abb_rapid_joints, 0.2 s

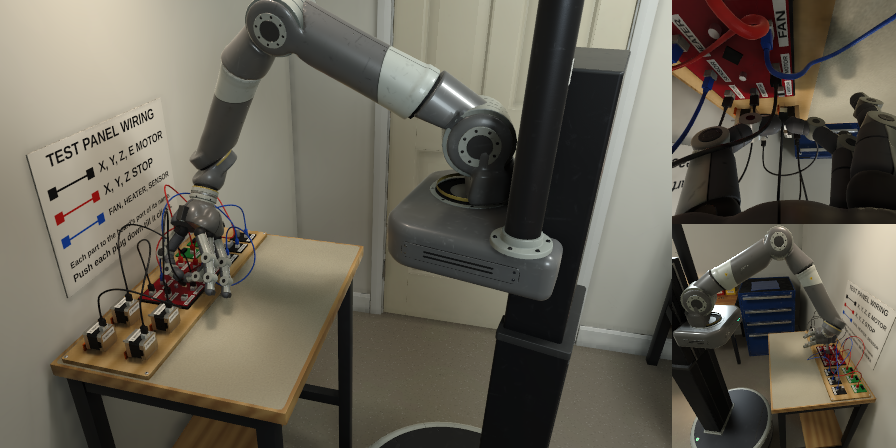R joints -19 56 -19 95 -92 -69 -31, 606 209 69, -8 60 -80, -100 -8 4, 5, tips 0 -16 159, 30 95 176, 0 12 160, -30 94 176. Torso joints 844. Base. Camera -155 898 694, 43 -78 -45, -88 -48 -1
MoveAbsJ [-18.9,55.8,-19.4,95.3,-91.9,-69.3,-30.8], vmax, fine, tool0;
g_MoveTo 4.5;
Set_thumb [0.0,-15.8,158.8];
Set_index [30.3,94.7,176.5];
Set_middle [0.0,12.1,160.4];
Set_ring [-30.3,94.3,176.2];
Set_torso [844.2];
Set_base [0.0,0.0,0.0];

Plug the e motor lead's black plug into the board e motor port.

MoveAbsJ [-18.2,56.5,-19.0,94.9,-91.3,-69.4,-31.3], vmax, fine, tool0;
g_MoveTo 0.0;
Set_thumb [0.0,-6.8,153.9];
Set_index [30.3,93.7,176.5];
Set_middle [0.0,-1.5,153.4];
Set_ring [-30.3,93.3,176.8];
